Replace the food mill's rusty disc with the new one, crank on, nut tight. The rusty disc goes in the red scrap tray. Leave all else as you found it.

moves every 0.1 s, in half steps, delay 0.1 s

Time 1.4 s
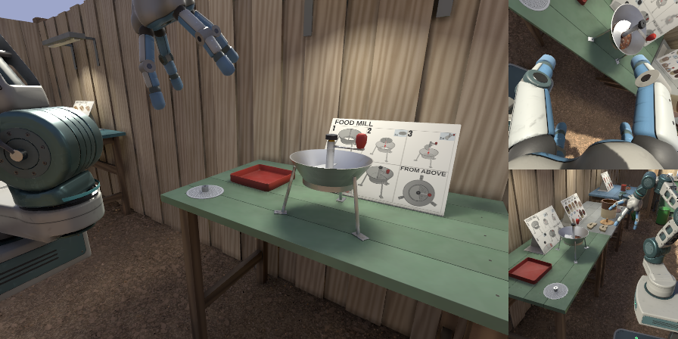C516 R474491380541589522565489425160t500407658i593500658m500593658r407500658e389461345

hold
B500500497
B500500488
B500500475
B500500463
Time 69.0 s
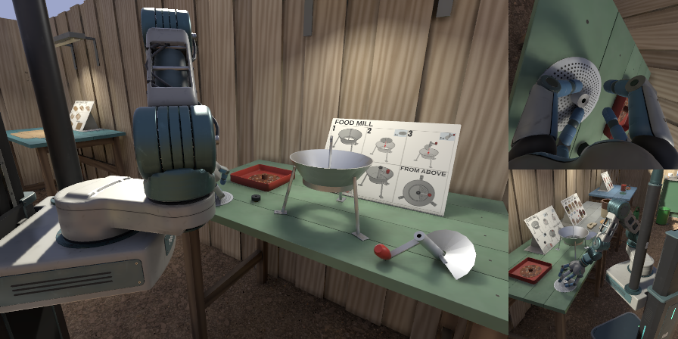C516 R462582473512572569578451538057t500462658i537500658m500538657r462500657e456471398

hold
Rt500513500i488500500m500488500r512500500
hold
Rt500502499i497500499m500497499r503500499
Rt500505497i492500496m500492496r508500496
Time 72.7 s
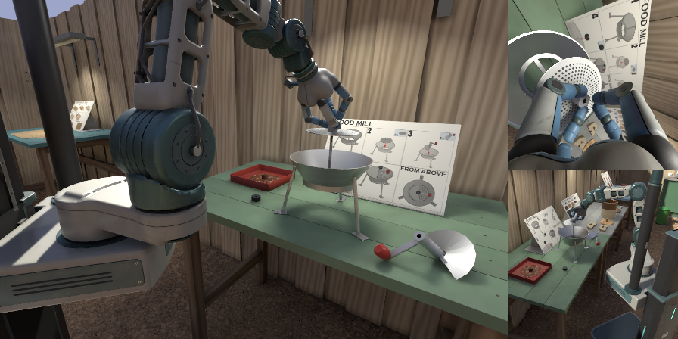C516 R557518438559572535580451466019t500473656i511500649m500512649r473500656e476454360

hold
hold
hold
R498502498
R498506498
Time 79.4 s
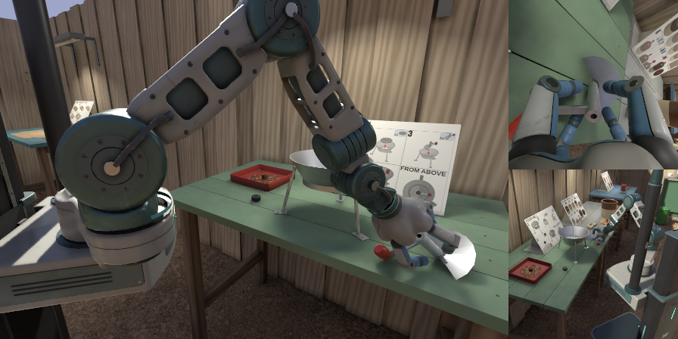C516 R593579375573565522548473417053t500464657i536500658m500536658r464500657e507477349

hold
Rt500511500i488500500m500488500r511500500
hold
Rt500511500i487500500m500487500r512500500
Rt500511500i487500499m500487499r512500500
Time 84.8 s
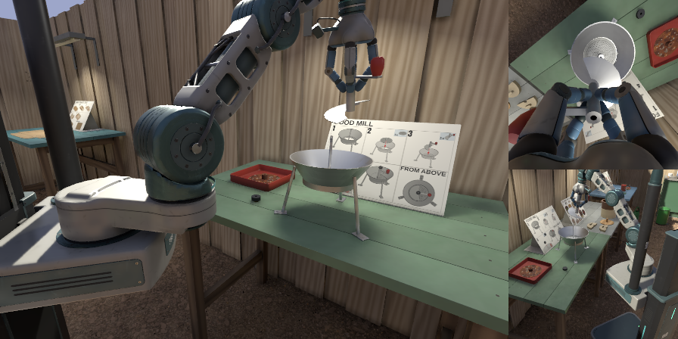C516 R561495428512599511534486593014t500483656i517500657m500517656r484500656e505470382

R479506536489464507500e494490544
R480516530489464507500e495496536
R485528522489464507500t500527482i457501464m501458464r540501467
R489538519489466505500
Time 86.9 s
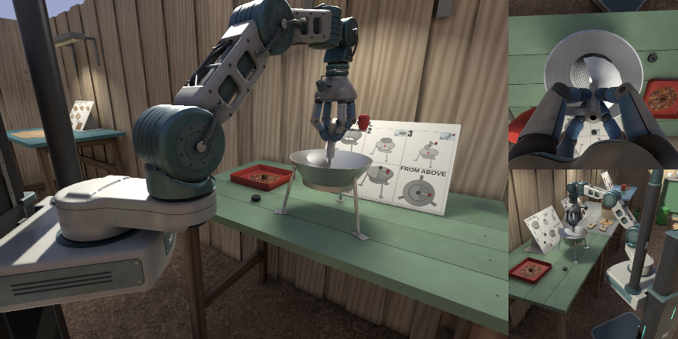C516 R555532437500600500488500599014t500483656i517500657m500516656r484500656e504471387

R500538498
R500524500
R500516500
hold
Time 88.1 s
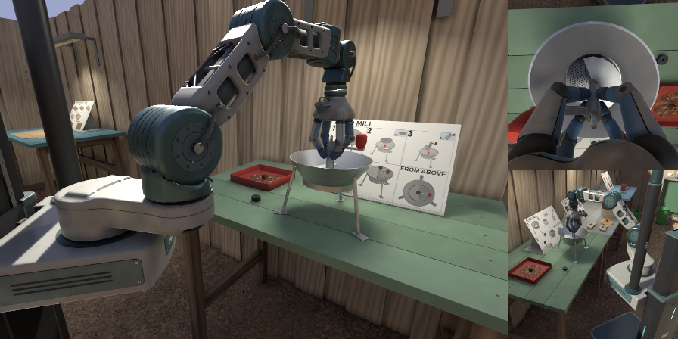C516 R555542437500600500488500599018t500481656i519500657m500518657r482500657e504473386

R500454500500498500500t500476501i525500499m500525500r475500500
R500426500t500470501i530500500m500531501r469500501
R498408500500494500500m500523500
R487412506500482500500
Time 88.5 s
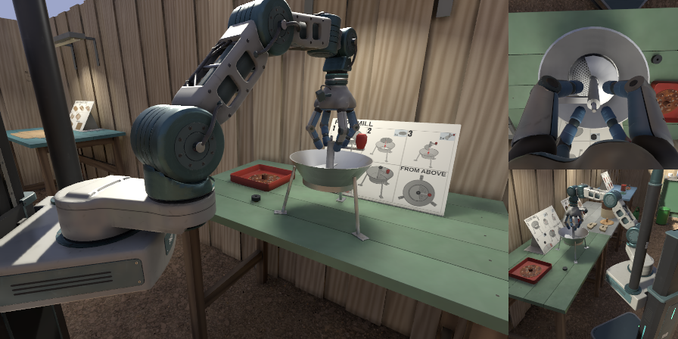C516 R555532437500600500487500599062t500458657i540500657m500540658r460500657e503471386

R472430514500470500500e466450528
R452456524500464502500m500502500e441434537
R433480534498462502500e440454524
R427504533498462500500e453478502
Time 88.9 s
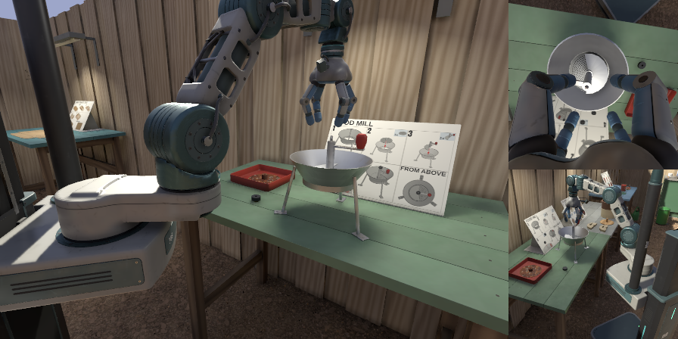C516 R550517440500600501469500595085t500447657i552500657m500552657r448500657e497462391

R425516533500464500500e467488492
R423524536500464500500e471490494
R422532540500462502500e472490500
R424540539500462502500e473494503
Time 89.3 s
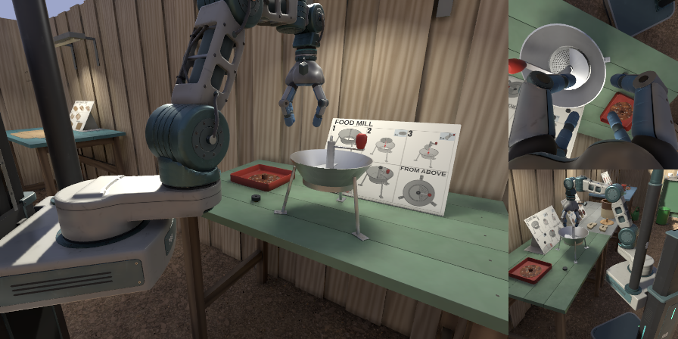C516 R534520447501600500444500583086t500447657i552500657m500552657r448500657e488458391

R427546535500462500500e477496505
R429554535500464500500
R433562534500464500500
R440570530500464502500
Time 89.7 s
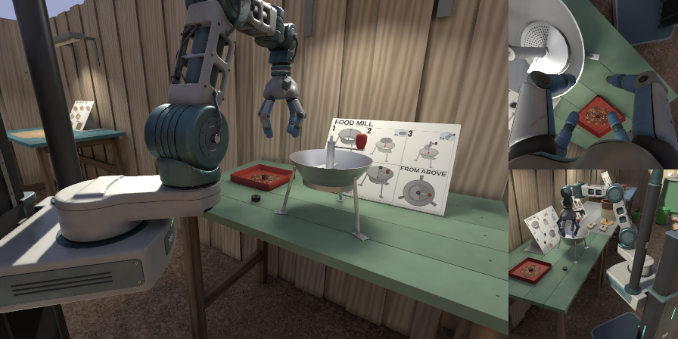C516 R518530455500600500423501564086t500447657i552500657m500552657r448500657e483457392

R444576527502462502500
R452582524502462500500
R463586519500464500500
R472590514500464500500
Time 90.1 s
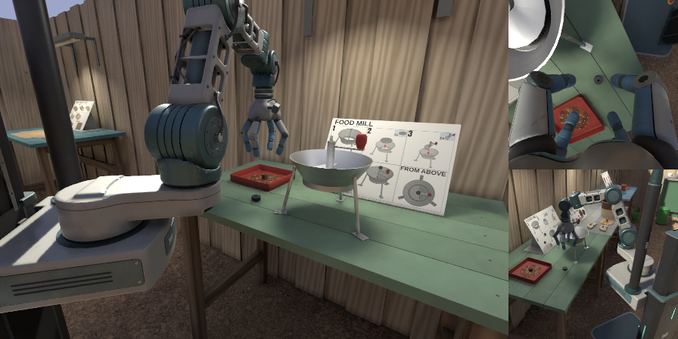C516 R506546461500600500408500540086t500447657i552500657m500552657r448500657e481459397

R478594511502464500500
R487594508502464500500
R491590505502464500500
R496574503502470500500
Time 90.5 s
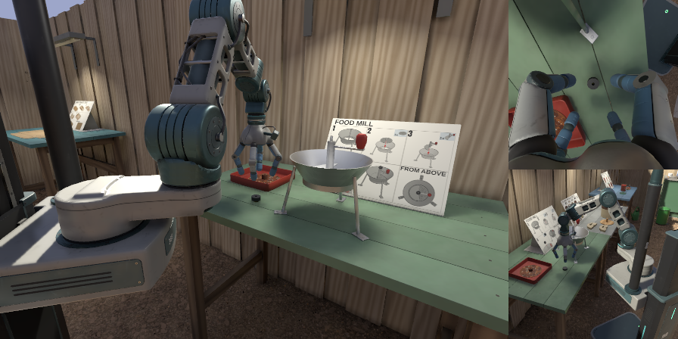C516 R501566464500600499401500514086t500447657i552500657m500552657r448500657e482464405

R498554500502478498500
R500530500502488498500
R502510500500496500500
hold
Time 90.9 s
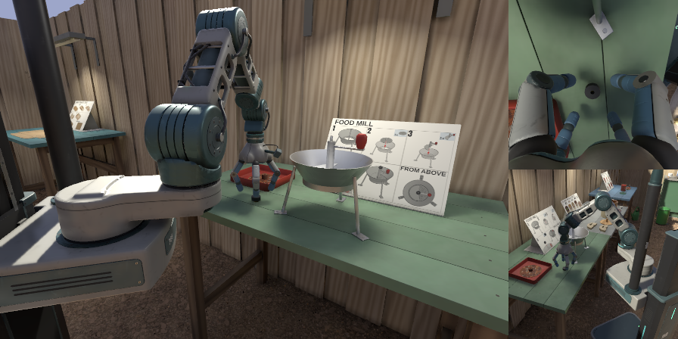C516 R500579464500600500400500497086t500447657i552500657m500552657r448500657e483468410

hold
R502514500t500506500i494500500m500494500r506500500
R506530503t500512500i488500500m500488500r512500500
R506536503t500512500i488500500m500488500r512500500
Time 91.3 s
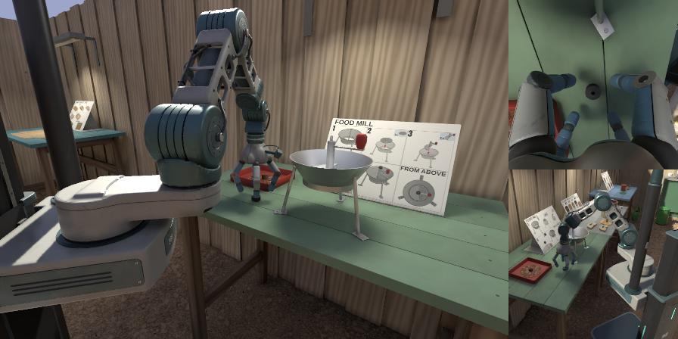C516 R500580464500600500400500496084t500449657i552500657m500551657r449500658e484469411

R502534500t500512500i488500500m500488500r512500500
R498524498t500512500i489500500m500488500r512500500
R500514500t500512500i489500500m500488500r512500500
R500506500t500512500i489500500m500488500r512500500
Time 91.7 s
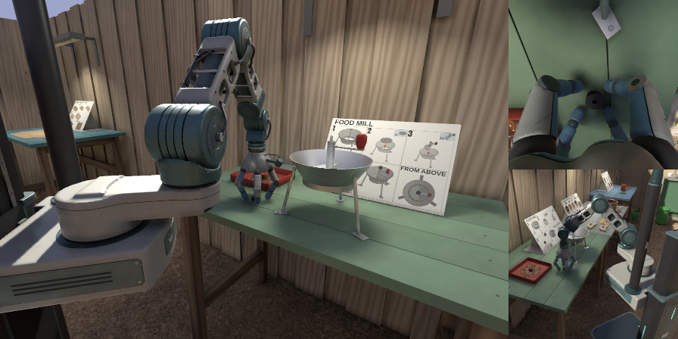C516 R501587464500600500400500496053t500465657i537500657m500536657r463500658e485472414

R500502500t500511500i489500500m500488500r512500500
Rt500505500i490500500m500495500r506500500
Rt500501500i495500500m500499500r505500500
Rt500505498i494500498m500492497r508500497
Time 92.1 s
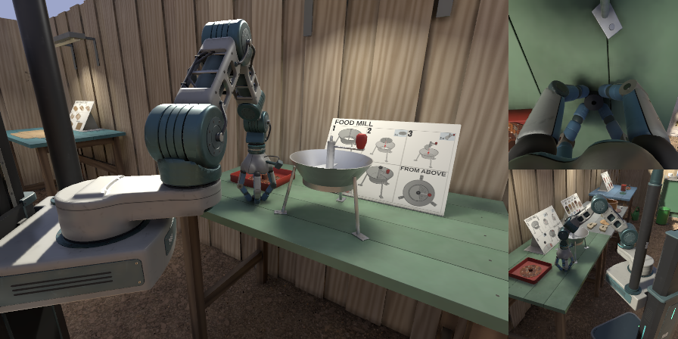C516 R501587465500600500400500496030t500477658i525500658m500525658r476500658e485473415

R500496500t500514493i482500490m500478489r520500489
R500474500t500517491i476500487m500473486r525500486
R498446500
R492418499500496500500t500517492i475500486m500472485r526500486
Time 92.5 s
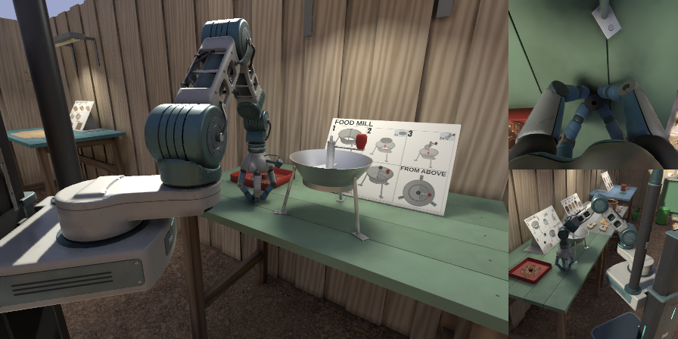C516 R501585465500600500400500496027t500478657i524500657m500524657r478500657e485472414

R490400499500492500500t500519491i472500484m500470483r528500484
R501394494500484500500t500521489i469500481m500467480r532500481
R518396486500478500500t500523487i466500478m500464477r535500478
R542402475498474500500
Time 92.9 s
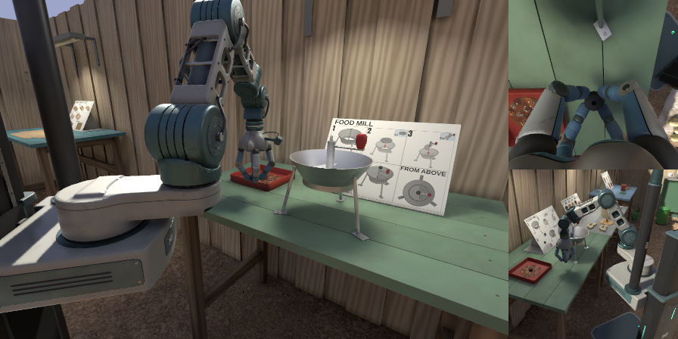C516 R500565464500600501401500490026t500478657i523500657m500524657r478500657e481463404

R556410469498472500500
R565416466498472502500
R571420465498472502500
R575424463500472500500
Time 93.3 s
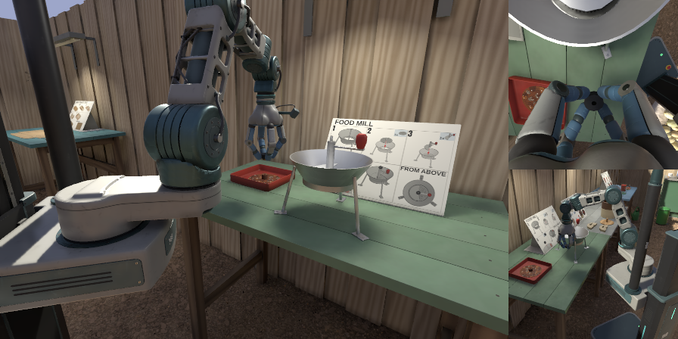C516 R511546458500600500404500471026t500479656i523500657m500524657r478500657e483459395

R578426462500474500500
R580432460498474500500
R582436462498472500500
R584440461500472500500
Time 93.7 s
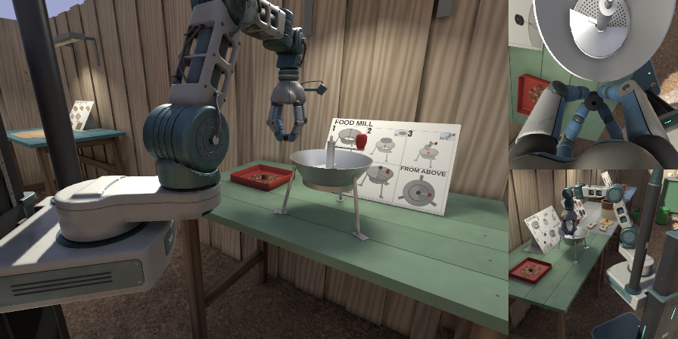C516 R527530450500600500412500452026t500479656i523500657m500524657r478500657e487459390

R582448460500472500500
R560468470500480500500
R536486485500488500500
R523492491500492500500
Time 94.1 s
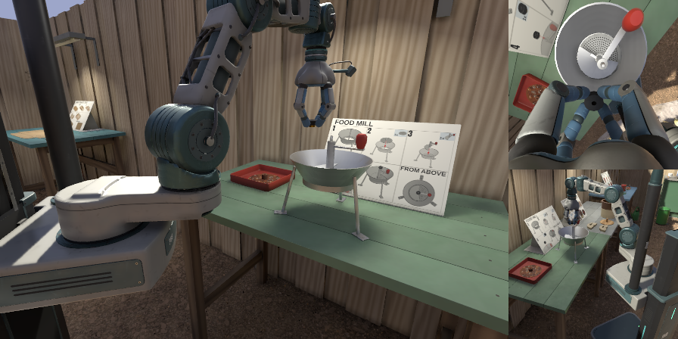C516 R543519442500600500423500436026t500479656i523500657m500524657r478500657e494461390

R523492491500492500500
R523492491500492500500e509500509
R521492491500494500500e504496515
R523492493500494500500e499494526
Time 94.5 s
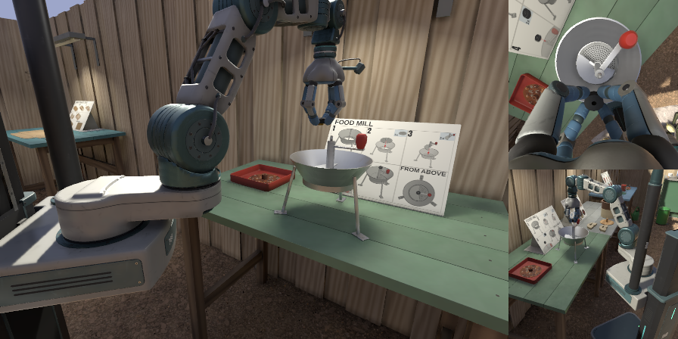C516 R548518440500600500427500431026t500479656i523500657m500524657r478500657e496461391

R523494491500492500500e495498536
R524510489500488500500e522512515
R524528487500484500500e558532485
R522538485500488500500e566540472
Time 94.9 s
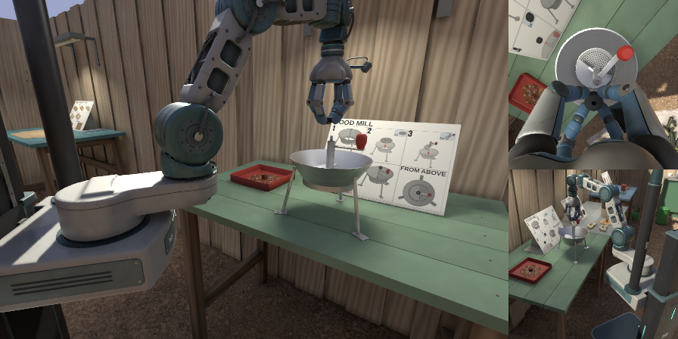C516 R552518439500600500432500427026t500479656i523500657m500524657r478500657e497461396

R509540491
R498534500
R498526500
R500516498
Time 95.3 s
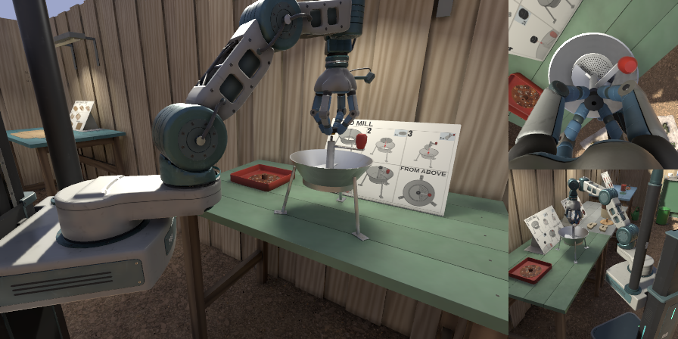C516 R555524437501600499436500423026t500479656i523500657m500524657r478500657e509469391

hold
hold
Rt500522488i466501478m500463476r535501477
hold
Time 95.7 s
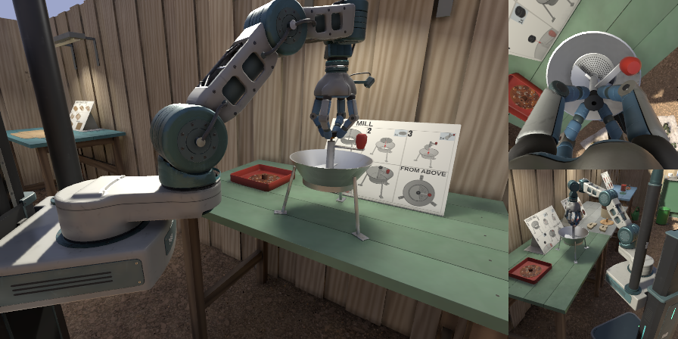C516 R555527437500600500436500423026t500479656i523500657m500524657r478500657e510471391

R498504500500512500500
R498510500500528500500
R500508498500558500500
R500504500500590500500
